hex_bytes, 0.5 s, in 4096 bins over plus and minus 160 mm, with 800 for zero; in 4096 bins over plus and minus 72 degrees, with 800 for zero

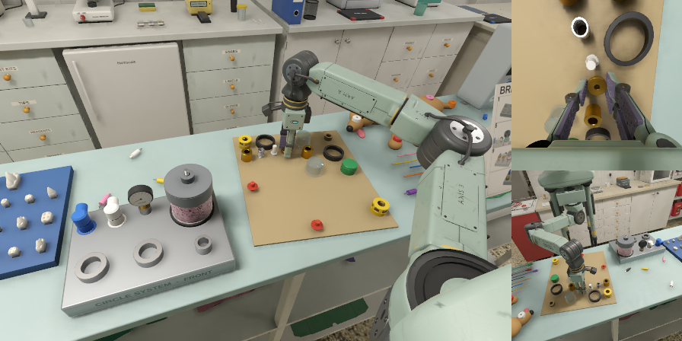R 123 529 655, 0 100 -1, 2 1 100, 30. Base. Camera 558, 4 69 72, 100 -5 0

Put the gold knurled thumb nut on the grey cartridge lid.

8437B55BE7FA7FD7CECB9800800800
